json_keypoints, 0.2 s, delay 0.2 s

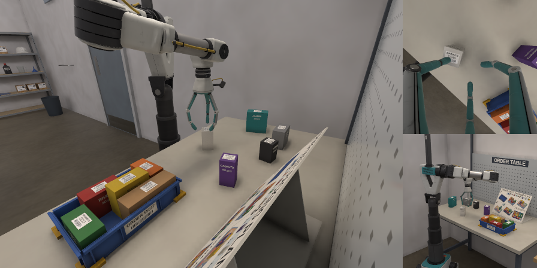R 292 -257 136, -1 -1 -100, -2 -100 1, 78, tips 0 -61 199, 32 19 199, -33 20 200. Base. Camera 470 -982 432, -23 88 -41, 97 24 -4
{"arm": {"points": [293.4, -255.9, 256.0, 293.2, -207.7, 135.7, 291.3, -305.8, 136.4], "thumb": [0.0, -60.5, 199.3], "index": [32.3, 18.9, 199.3], "middle": [-32.9, 19.9, 199.9]}, "base": [0.0, 0.0, 0.000]}

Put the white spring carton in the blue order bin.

{"arm": {"points": [298.6, -216.3, 248.5, 288.8, -168.6, 128.4, 308.3, -264.9, 128.7], "thumb": [0.0, -60.3, 199.3], "index": [32.4, 18.8, 199.2], "middle": [-33.0, 20.0, 199.9]}, "base": [0.1, 0.0, 0.000]}
